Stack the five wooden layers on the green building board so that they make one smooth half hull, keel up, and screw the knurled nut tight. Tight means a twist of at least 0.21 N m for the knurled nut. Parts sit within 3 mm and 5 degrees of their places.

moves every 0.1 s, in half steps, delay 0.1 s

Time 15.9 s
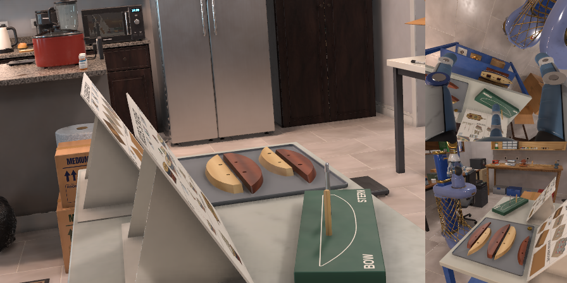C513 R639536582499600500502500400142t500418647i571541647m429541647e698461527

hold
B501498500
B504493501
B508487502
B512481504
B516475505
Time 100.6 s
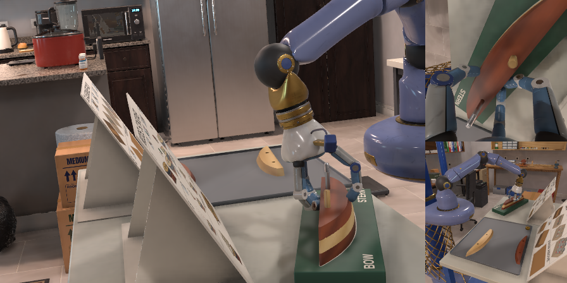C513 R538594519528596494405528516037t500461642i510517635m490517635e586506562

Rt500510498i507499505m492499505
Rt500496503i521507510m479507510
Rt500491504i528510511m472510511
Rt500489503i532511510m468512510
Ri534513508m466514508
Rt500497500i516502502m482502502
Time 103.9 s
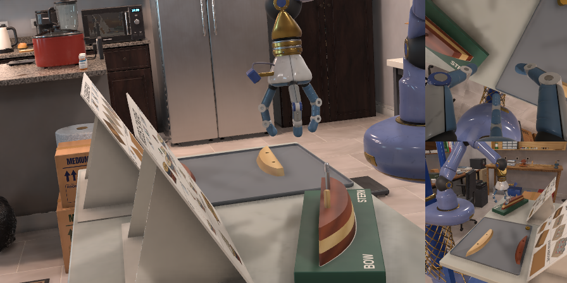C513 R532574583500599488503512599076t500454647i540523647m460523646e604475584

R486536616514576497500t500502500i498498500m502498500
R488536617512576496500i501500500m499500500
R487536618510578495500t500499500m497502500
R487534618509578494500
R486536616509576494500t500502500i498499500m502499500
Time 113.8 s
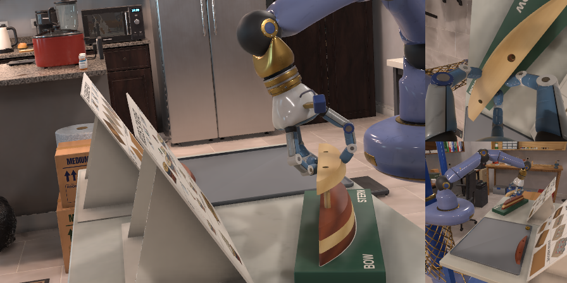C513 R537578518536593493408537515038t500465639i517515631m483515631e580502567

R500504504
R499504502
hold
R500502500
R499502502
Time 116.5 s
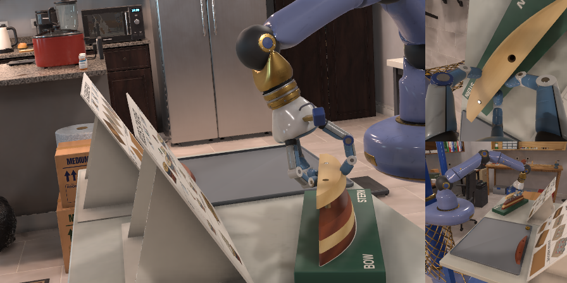C513 R537584519538592491409539513037t500464639i516515631m483514630e579504567

R500504500
R499504502
R498504499
hold
R500504500
R500506500
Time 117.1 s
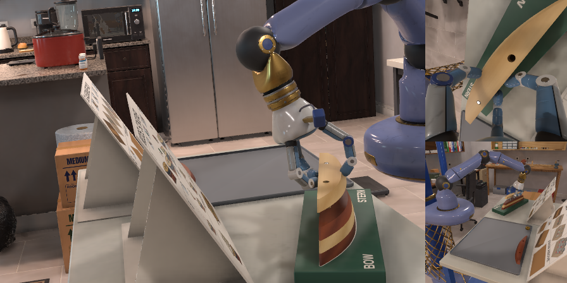C513 R537584519538592491409539513037t500464639i516515631m483514630e579504567

hold
hold
hold
R500498500497500498500
R499500502492500498500
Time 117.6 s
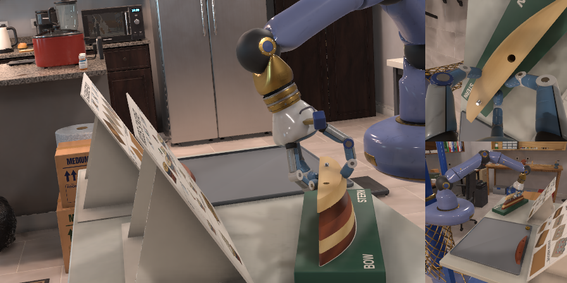C513 R537585519538592491409539513037t500464639i516515631m483514630e579504567

hold
R501500503
R500502500
R500502500
R500502500
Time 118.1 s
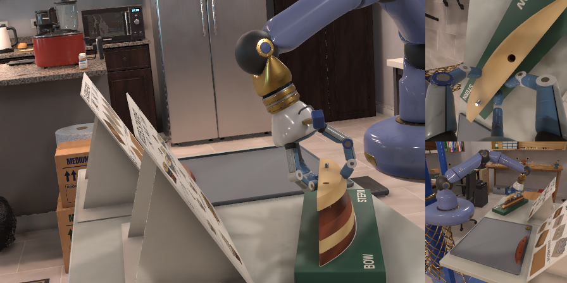C513 R537585519539591488409540512037t500464639i516515631m483514630e578503568

R500502500
R500502500
hold
R500502500
hold
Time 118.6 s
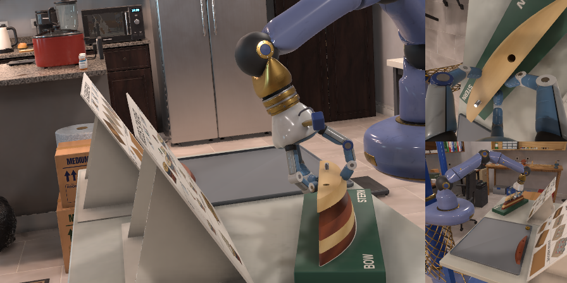C513 R537586519539591488409540512037t500464639i516515631m483514630e578503568

hold
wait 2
R500506500501500498500
R500512500504500498500
R499518502
R499520502
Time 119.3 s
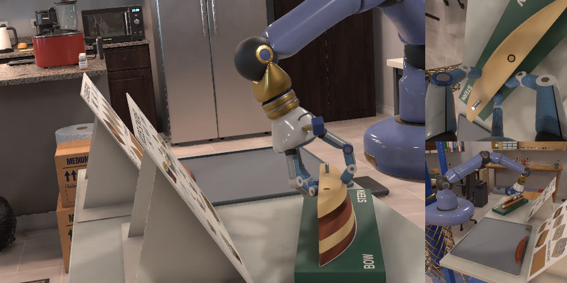C513 R537588519540591490410541513037t500464639i516515631m483514630e577505567

R500518500
R500514500
hold
hold
hold
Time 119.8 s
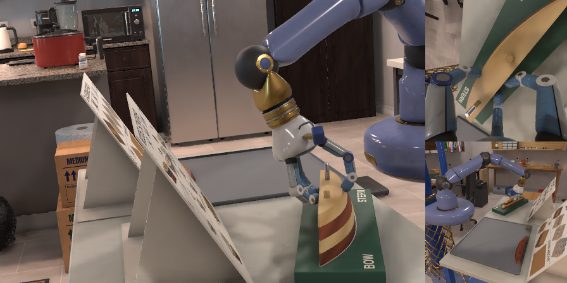C513 R537591519540591490410541513037t500464639i516515630m483514630e577507566

Rt500510497i500497501m500497502
Rt500501504i507501508m492502510
Rt500494507i518508515m485505514
Rt500493506i522510515m481508514
Rt500494503i525511514m477509513
Rt500495502i527511511m475510511
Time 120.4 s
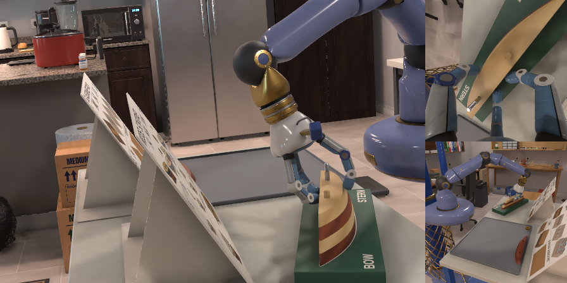C513 R536589519539591489409540513047t500458646i523516640m480514637e577506567

Rt500498501i513504504m472513511
Rt500496501i501499500m468516511
Rt500500499i496498499m464518510
Rm462519509
R511522502i498499499m460520507
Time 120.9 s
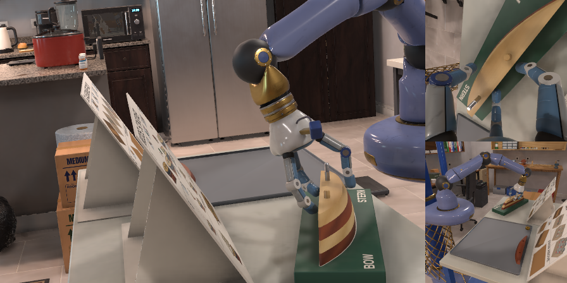C513 R536589519539592491409540512064t500454647i541523647m477514640e576507567

R511522502m459520506
R511522502m458521505
R509516501m476512502
R502486501m511495499
R500472500i499498500m521490500
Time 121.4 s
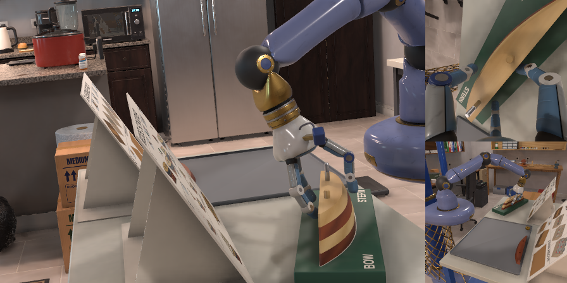C513 R537591519540591490410541513091t500455647i540524647m440532647e577507566

R500448500m518492499e509482505
R500416500i499498500e513472510
R493404512502498501500m499501500
R480412537502496504500m502499500
R463438564501494505500t500503500i497498500m503498500
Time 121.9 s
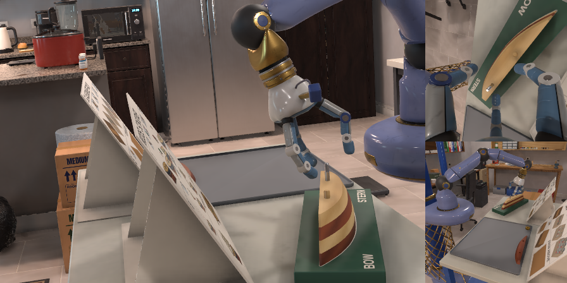C513 R536572521539592491409540512076t500455647i539522647m459524647e579501569

R450472589502492508500t500507499i491495499m510494499
R440494602504492509500t500501499i499500499m503498499
R440504606503492511500
R440510606503490511500t500499500i502501500m500500499e487486525
R440512606503490511500t500500499i501501499m499501499e485492521
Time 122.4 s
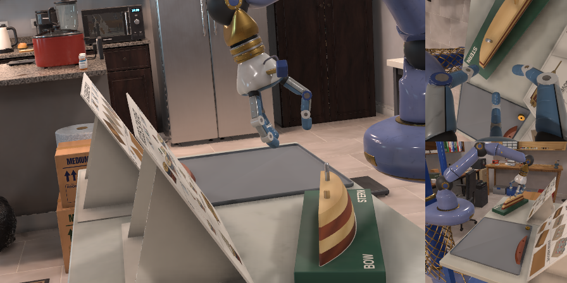C513 R522567547531595494405531506068t500457646i536521646m464521646e577492579

R441520605503490511500t500502500i498499500m501499500
R441526605503492511500t500505499i494497499m506497499
R442530603502492513500t500501500i499499500m501499500
R443534601503490514500t500505499i494497498m506496498
R444536599502492513500t500499500i501501500m499501500
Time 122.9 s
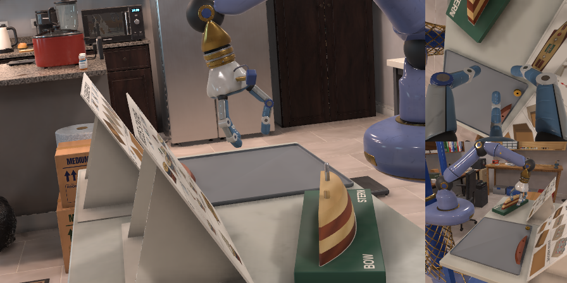C513 R505574575521598497402521498061t500461645i533519645m467519645e570490586

R443536601502492513500t500505499i493496498m507496498e466514526
R442536603502492513500t500497500i503502500m497502500e466518526
R443536601502492513500t500504499i495497498m505497498
R444536599502490513500t500496498i505503498m495503498
R442536598499490513500t500502499i498499499m502499499
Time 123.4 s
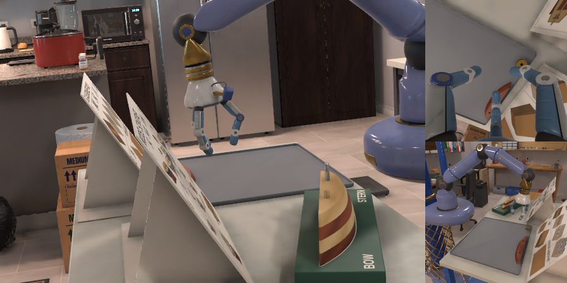C513 R489584603511599500401511491055t500463644i530518644m470517643e560494594

R443538601499492513500t500507497i491495496m509495496
R443536601499492513500t500500499i502501500m498501500
R443536597500492512500t500503499i496498498m504498498
R445534595500494512500t500494499i507504499m493504499e457544551
R456532576499496509500t500501498i500500499m500500499
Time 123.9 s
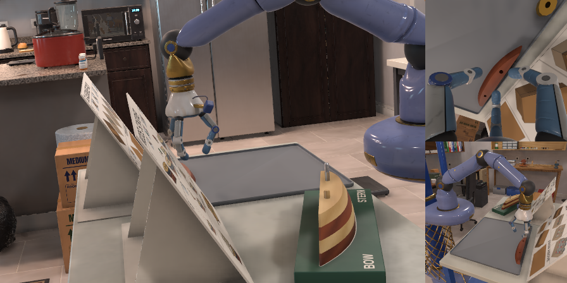C513 R474594631501600500402501482051t500465642i528517641m472516641e548502609

R473528544t500508495i492495496m508495496
R486520519t500500499i501500500m500500499
R493510508t500496500i505503500m495503500
hold
Ri505503500
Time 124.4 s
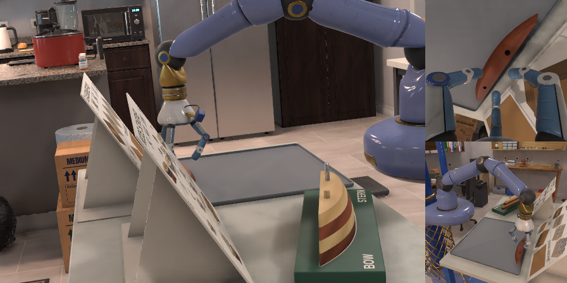C513 R468599640499600499402498481054t500464640i530517640m471517639e542510616

hold
hold
R497512501
R495526504
R496528502
